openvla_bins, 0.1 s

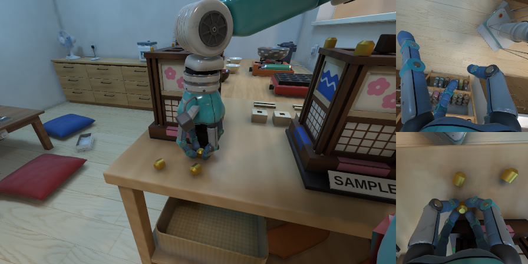R 6 37 363, 0 87 50, -49 -43 76, 21, tips 0 -16 123, 17 0 123, 0 18 123, -17 0 123. L -479 -11 -189, 0 87 50, 76 -33 57, 29, tips 0 22 123, 92 0 112, 0 -21 123, -92 0 112. Base. Head -41 30. Camera 229, 0 -87 -50

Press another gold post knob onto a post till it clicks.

128 128 128 128 128 128 28 128 129 128 127 128 128 128 127 128 129 128 128 128 128 128 128 128 128 60 128 128 128 128 128 128 128 128 128 128 128 128 128 128 128 128 128
